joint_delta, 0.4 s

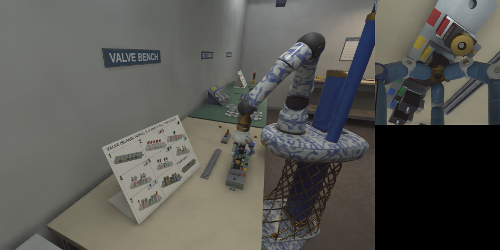R joints -55 35 -39 123 39 35 15, 413 144 94, 0 0 -100, 89 -46 0, 19, tips 0 -18 132, 15 8 131, -15 9 131. Torso joints 594. Base. Camera 758 841 565, -12 -92 -38, -99 12 1

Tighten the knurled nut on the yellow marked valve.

R411556383501616557924485t500501500i497499499m502498499 B500500500
